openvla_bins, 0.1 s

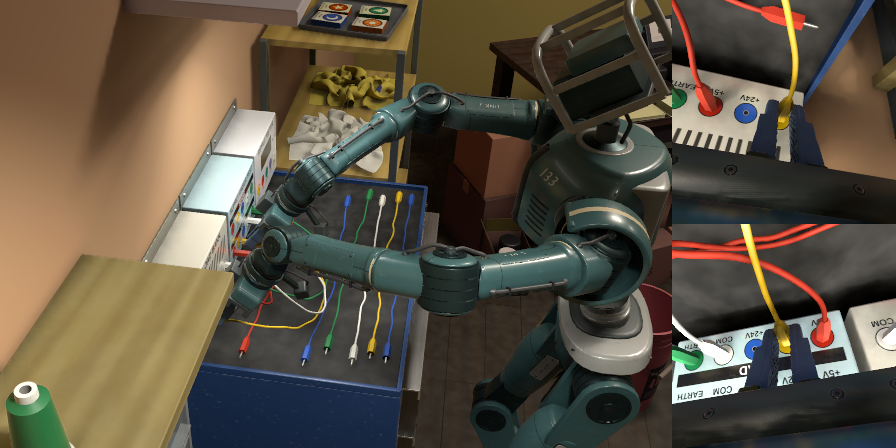R -169 32 1707, -61 58 53, -16 57 -80, 13. L -204 160 1491, -58 61 54, -16 56 -81, 13. Base. Camera 1082, 3 -82 -57

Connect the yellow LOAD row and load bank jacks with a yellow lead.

125 127 129 128 128 130 0 124 128 129 128 127 130 0 128 128 128
